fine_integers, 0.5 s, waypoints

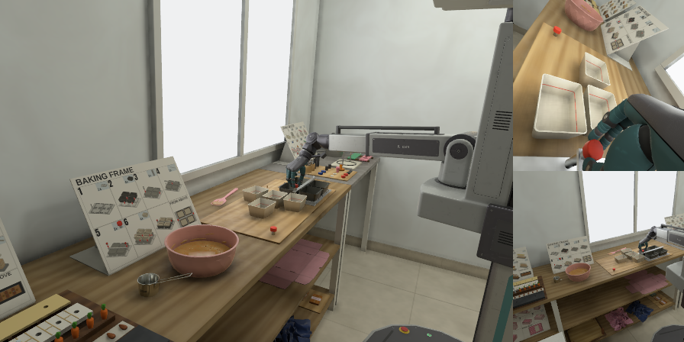R 707 91 94, 0 0 -100, 26 96 0, 18, tips 15 31 122, 24 64 123, 6 63 123, -9 30 75, -17 31 66. Base. Camera -222 1418 570, 64 -72 -25, -74 -67 4
70658,9108,9361,-4195,-31096,-23,1773,1496,3085,12160,2384,6427,12267,621,6289,12291,-857,3045,7472,-1721,3089,6610,0,0,0

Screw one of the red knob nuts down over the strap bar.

70568,9082,9351,-17156,-26281,80,270,1705,4859,11554,2209,5580,12051,540,5275,11886,-839,2852,6779,-1592,3005,5938,2,-16,1
